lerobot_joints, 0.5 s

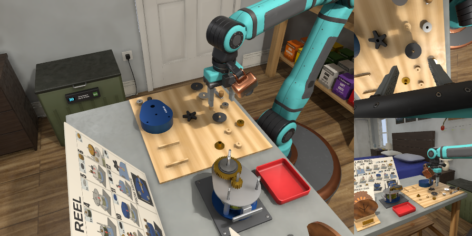R joints -13 -24 121 1 83 -77, 399 83 957, -1 1 -100, -100 0 1, 64. Camera 750 708 1510, -22 -71 -66, -94 34 -4
{"j1.pos": -13.4, "j2.pos": -24.0, "j3.pos": 120.9, "j4.pos": 0.7, "j5.pos": 83.4, "j6.pos": -76.7, "grip.pos": 58}

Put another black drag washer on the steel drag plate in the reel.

{"j1.pos": -12.3, "j2.pos": -24.5, "j3.pos": 125.5, "j4.pos": 0.3, "j5.pos": 78.8, "j6.pos": -77.8, "grip.pos": 58}
